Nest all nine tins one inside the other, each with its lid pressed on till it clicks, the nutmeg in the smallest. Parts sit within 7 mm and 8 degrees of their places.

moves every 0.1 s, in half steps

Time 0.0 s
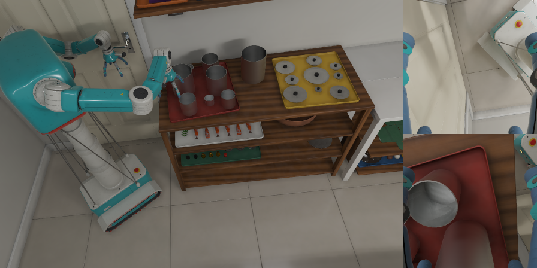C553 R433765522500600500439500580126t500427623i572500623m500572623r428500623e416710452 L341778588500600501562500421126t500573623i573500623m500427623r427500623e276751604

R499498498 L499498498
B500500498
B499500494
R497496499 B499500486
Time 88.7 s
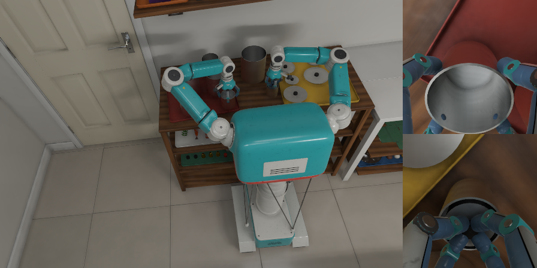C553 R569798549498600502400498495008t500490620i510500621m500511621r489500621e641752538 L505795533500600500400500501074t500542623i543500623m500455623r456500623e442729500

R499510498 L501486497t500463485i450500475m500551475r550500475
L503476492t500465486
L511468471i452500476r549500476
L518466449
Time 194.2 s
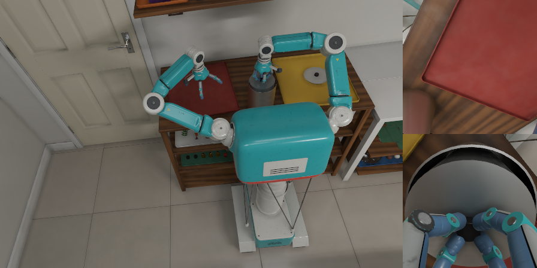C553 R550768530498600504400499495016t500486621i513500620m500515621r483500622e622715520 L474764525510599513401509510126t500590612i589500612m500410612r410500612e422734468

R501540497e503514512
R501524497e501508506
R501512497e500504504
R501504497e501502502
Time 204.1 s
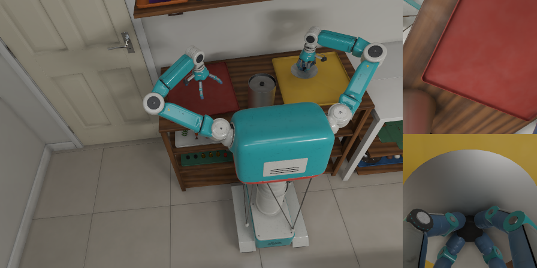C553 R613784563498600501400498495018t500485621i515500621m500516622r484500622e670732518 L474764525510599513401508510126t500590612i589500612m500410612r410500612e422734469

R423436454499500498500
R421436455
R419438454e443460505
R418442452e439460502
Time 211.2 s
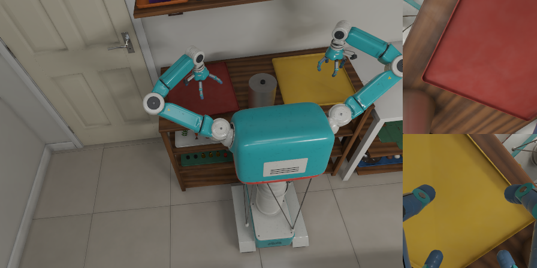C553 R635761534500600500400500495089t500449623i551500623m500551623r449500623e689731493 L474763525510599513401508510126t500590612i589500612m500410612r410500612e422734469

hold
hold
hold
hold
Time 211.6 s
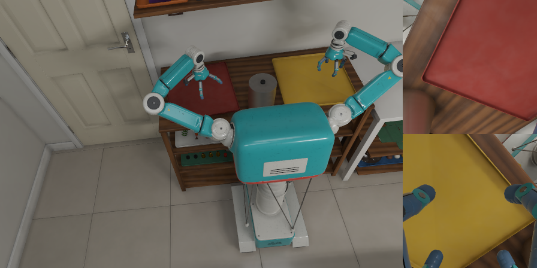C553 R635761534500600500400500495089t500449623i551500623m500551623r449500623e689731493 L474763525510599513401508511126t500590612i589500612m500410612r410500612e422734469

done
